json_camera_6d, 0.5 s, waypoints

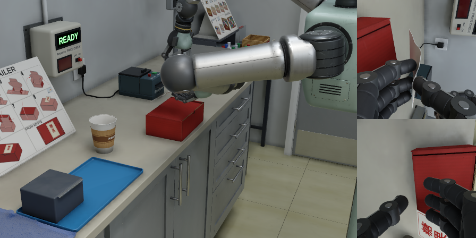R -15 -190 1763, -19 88 43, 90 34 -29, 20, tips 0 -20 145, 23 18 146, 0 18 146, -23 18 146. L 2 -104 1650, -75 11 66, -26 -96 -12, 0, tips 0 4 143, 23 -9 146, 0 -9 144, -23 -13 147. Base. Camera 1598, 2 -93 -37
{"right": {"position": [-0.015, -0.190, 1.763], "rotation": [0.400, -0.335, 0.853, 0.896, 0.337, -0.288], "gripper": 0.020, "thumb": [0.000, -0.020, 0.145], "index": [0.023, 0.018, 0.146], "middle": [0.000, 0.018, 0.146], "ring": [-0.023, 0.018, 0.146]}, "left": {"position": [0.002, -0.104, 1.650], "rotation": [-0.614, 0.260, -0.745, -0.255, -0.959, -0.125], "gripper": 0.000, "thumb": [0.000, 0.004, 0.143], "index": [0.023, -0.009, 0.146], "middle": [0.000, -0.009, 0.144], "ring": [-0.023, -0.013, 0.147]}, "base": [0.000, 0.000, 0.000]}

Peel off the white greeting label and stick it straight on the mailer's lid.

{"right": {"position": [-0.015, -0.189, 1.764], "rotation": [0.400, -0.335, 0.853, 0.896, 0.336, -0.288], "gripper": 0.020, "thumb": [0.000, -0.019, 0.145], "index": [0.023, 0.017, 0.146], "middle": [0.000, 0.017, 0.146], "ring": [-0.023, 0.018, 0.146]}, "left": {"position": [0.037, -0.113, 1.723], "rotation": [-0.615, 0.261, -0.744, -0.253, -0.959, -0.127], "gripper": 0.000, "thumb": [0.000, -0.006, 0.138], "index": [0.023, -0.010, 0.146], "middle": [0.000, 0.003, 0.138], "ring": [-0.023, -0.013, 0.147]}, "base": [0.000, -0.001, 0.000]}
